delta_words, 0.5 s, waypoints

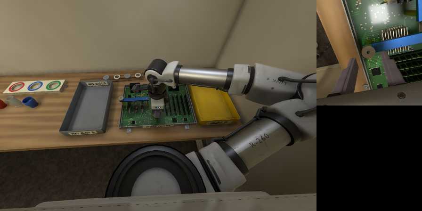R -4 480 312, 0 100 0, -6 0 100, 40. Base. Head -2 54. Camera 1410, 0 81 58, 100 0 0

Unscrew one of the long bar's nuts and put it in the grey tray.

R left 2 down 36 near 1 tipaway 0
